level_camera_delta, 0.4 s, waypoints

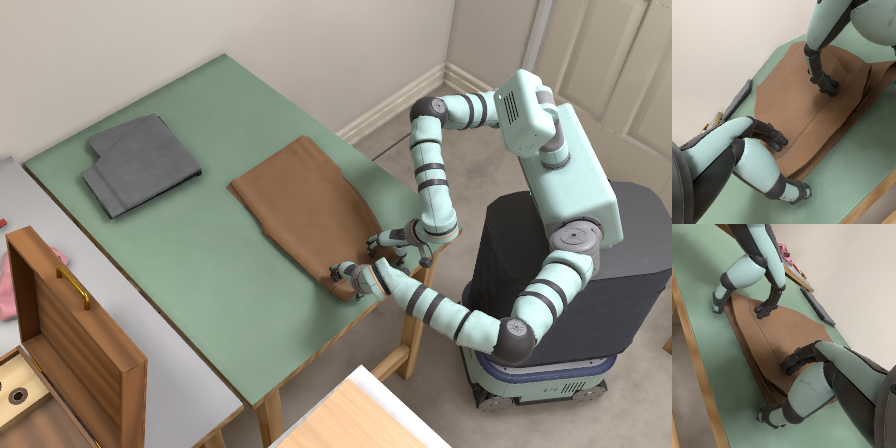R 136 1375 1001, -8 100 3, -93 -8 35, 56, tips 13 5 104, 17 73 105, 3 74 105. L 45 1377 918, -6 100 6, 65 9 -75, 56, tips 13 -5 105, 18 -74 105, 4 -74 105. Base. Camera 1392, 1 78 63, 100 -1 0

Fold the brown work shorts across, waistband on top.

R500502500500500500501t500499500i500500500m500500500 L500503501500500500499t500500500i500500500m500500500
